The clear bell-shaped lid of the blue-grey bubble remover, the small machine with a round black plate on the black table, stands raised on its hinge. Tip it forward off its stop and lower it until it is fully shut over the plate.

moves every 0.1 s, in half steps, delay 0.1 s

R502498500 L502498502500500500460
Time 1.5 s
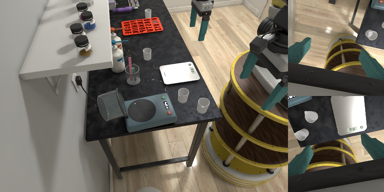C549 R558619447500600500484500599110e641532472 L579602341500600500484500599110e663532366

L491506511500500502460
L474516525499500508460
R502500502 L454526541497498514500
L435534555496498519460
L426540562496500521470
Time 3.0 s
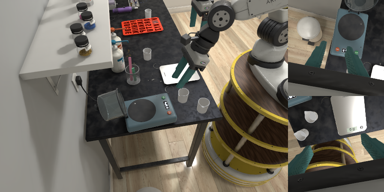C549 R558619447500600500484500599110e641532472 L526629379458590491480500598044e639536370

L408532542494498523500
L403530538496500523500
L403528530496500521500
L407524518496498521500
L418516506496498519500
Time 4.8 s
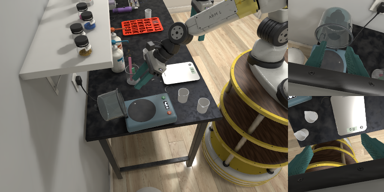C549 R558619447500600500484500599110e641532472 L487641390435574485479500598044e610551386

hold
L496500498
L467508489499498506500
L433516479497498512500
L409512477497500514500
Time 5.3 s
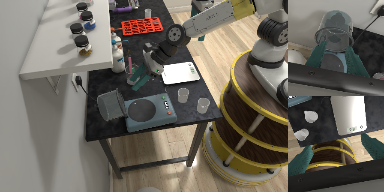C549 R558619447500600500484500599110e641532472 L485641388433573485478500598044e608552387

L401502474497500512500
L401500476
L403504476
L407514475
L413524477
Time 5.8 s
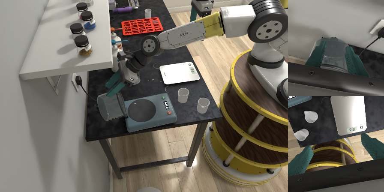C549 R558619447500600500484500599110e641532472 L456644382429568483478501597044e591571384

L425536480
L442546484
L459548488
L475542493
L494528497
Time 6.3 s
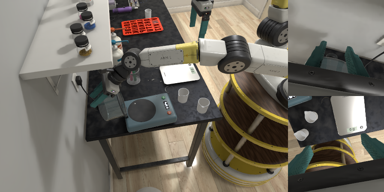C549 R558619447500600500484500599110e641532472 L439656378429568483478500597044e576601383

L510512501
L518498502
L527492505
L541484508
L554476513
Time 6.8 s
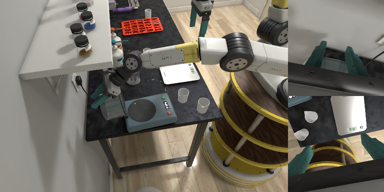C549 R558619447500600500484500599110e641532472 L441656379427567483478501598044e577599383

L564474514e538416498
L568474515
L568478515
L564480514
L553484511
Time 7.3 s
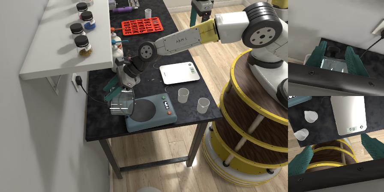C549 R558619447500600500484500599110e641532472 L457648382428567483478500598044e588575384

L541488508
L529494505
L517496504
L502498500
L490500497
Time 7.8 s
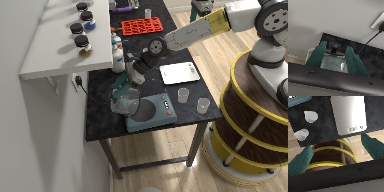C549 R558619447500600500484500599110e641532472 L464647384428567483478500597044e595566387

L481510494
L477518492
L481518494
L490514497
L498508498
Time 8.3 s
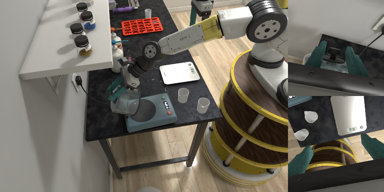C549 R558619447500600500484500599110e641532472 L459650383428568483478500597044e590572386

hold
hold
L502496500500500500480
hold
hold
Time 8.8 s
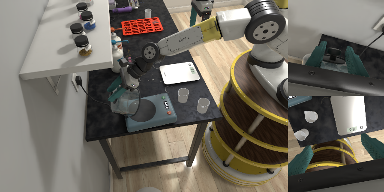C549 R558619447500600500484500599110e641532472 L458651383428568483478500597044e590573386

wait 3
L502498504500500500492
hold
hold
L513496505502500498500
L523494506502500496500
L533494507503500492500
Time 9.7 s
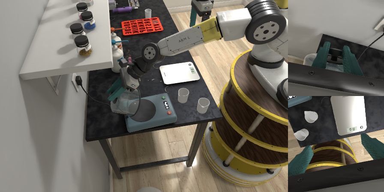C549 R558619447500600500484500599110e641532472 L459651382429568483477500597029e590572385

L541494510505500485500
L551496511504500483500
L556500512504500483500
L560506514504500481500
L562510514504500479500
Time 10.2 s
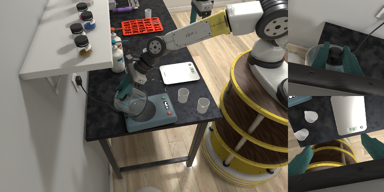C549 R558619447500600500484500599110e641532472 L470650385437577486478500597030e595566381

L562516514506500479500
L558520512506500479500
L551522511504500481500
L543522508504500483500
L535520506503500486500
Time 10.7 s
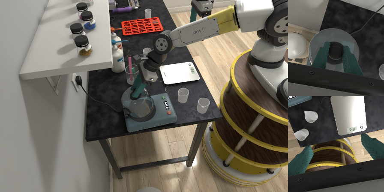C549 R558619447500600500484500599110e641532472 L486655388452587489478500597030e598562378

L526516503503500490500
L520512502501500492500
L514508501501500494500
L510506501
L508504499500500498500
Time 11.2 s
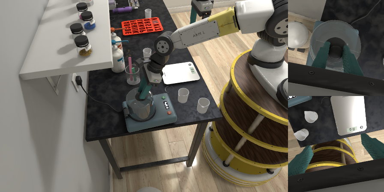C549 R558619447500600500484500599110e641532472 L492659390461592491478500598029e598562377

L506502499
L506502499500500498500
hold
L504500498
L504500498
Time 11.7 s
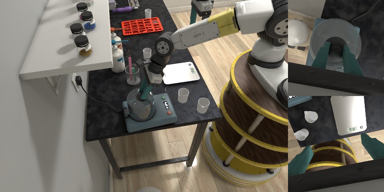C549 R558619447500600500484500599110e641532472 L494660390462592491478500598029e598562377

L504502498
L504502498500500498500
L504502498
L504500498
L506502497e495506492
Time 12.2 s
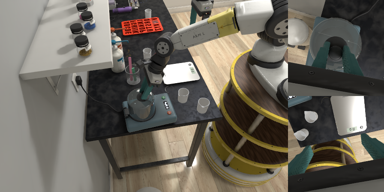C549 R558619447500600500484500599110e641532472 L494661390463593491478500598029e598563377

hold
hold
L506504499
hold
hold
L502498500500500500500
hold
hold
hold
L502498500500500500523
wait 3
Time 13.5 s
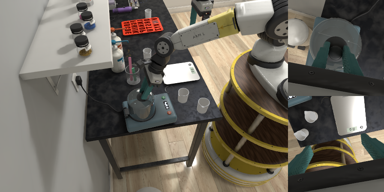C549 R558619447500600500484500599110e641532472 L494661390463592491478500598029e598563376

hold
hold
L506494499
L512482501
L520462502
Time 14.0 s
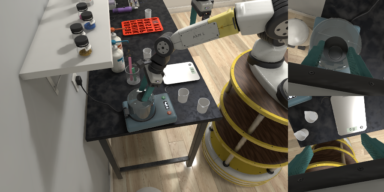C549 R558619447500600500484500599110e641532472 L494661390463592491478500598052e598562376

L529436505
L539418508
L547414511
L547424511500500498500
L539442510
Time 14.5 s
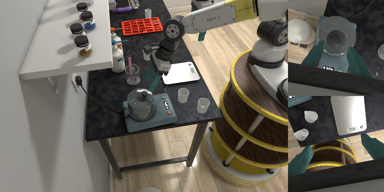C549 R558619447500600500484500599110e641532472 L503644392462592491478500598052e609552375

L527464505
L514484503
hold
L502498500
hold
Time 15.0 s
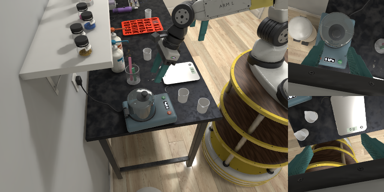C549 R558619447500600500484500599110e641532472 L508635393463593491478500598052e615548375

hold
hold
hold
hold
hold
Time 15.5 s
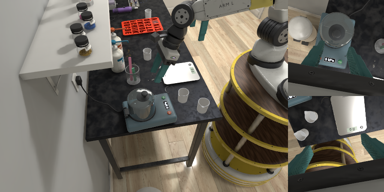C549 R558619447500600500484500599110e641532472 L508635393463593491478500598052e615548375

hold
hold
hold
hold
hold
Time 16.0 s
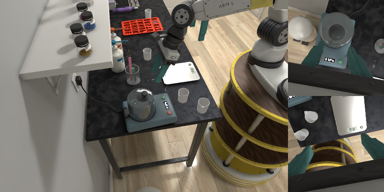C549 R558619447500600500484500599110e641532472 L508635393463593491478500598052e615548375

done
